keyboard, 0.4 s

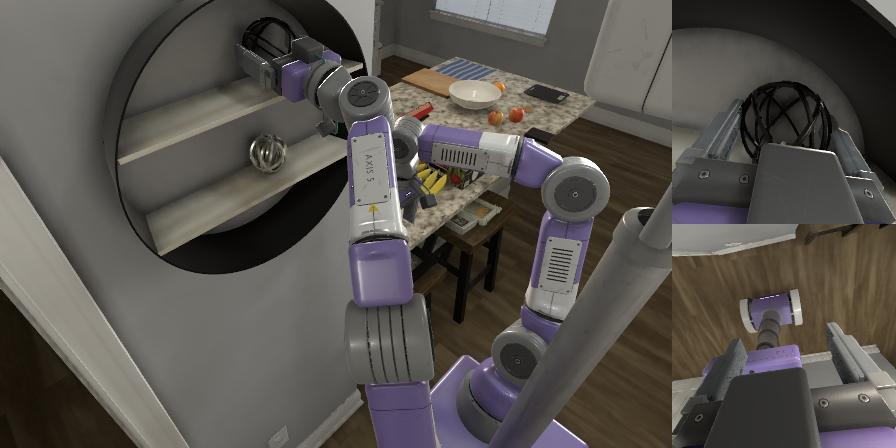R 124 631 690, 0 100 0, 72 0 69, 94. L -113 234 684, -69 -14 72, 72 0 69, 89. Camera 2006, -1 67 74, 100 1 0

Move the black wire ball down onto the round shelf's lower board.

L> d11 r1 s12 x5
